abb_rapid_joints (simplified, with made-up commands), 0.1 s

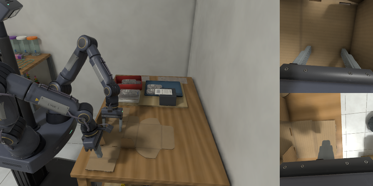R joints -13 23 -4 105 -25 47 17, 474 -177 71, 18 2 -98, 13 -99 0, 0. L joints -7 34 10 106 -17 41 -55, 443 69 17, 3 -26 -97, -99 -13 0, 80. Torso joints 367. Base. Camera 791 -772 741, -19 85 -48, 98 22 0
T_ROB_R: MoveAbsJ [-12.6,23.4,-3.9,104.8,-25.3,47.1,16.6], v10, fine, tool0;
T_ROB_R: g_MoveTo 0.0;
T_ROB_L: MoveAbsJ [-6.7,33.8,9.8,106.5,-16.8,40.8,-55.4], v10, fine, tool0;
T_ROB_L: g_MoveTo 80.1;
Set_torso [367.4];
Set_base [0.0,0.0,0.0];

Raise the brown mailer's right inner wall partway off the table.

T_ROB_R: MoveAbsJ [-3.4,23.5,-2.7,103.5,-19.5,45.4,5.4], v400, fine, tool0;
T_ROB_L: MoveAbsJ [-8.9,37.0,9.1,105.9,-17.8,38.6,-53.3], v150, fine, tool0;
T_ROB_L: g_MoveTo 80.2;
Set_torso [365.9];
Set_base [0.0,0.1,0.0];
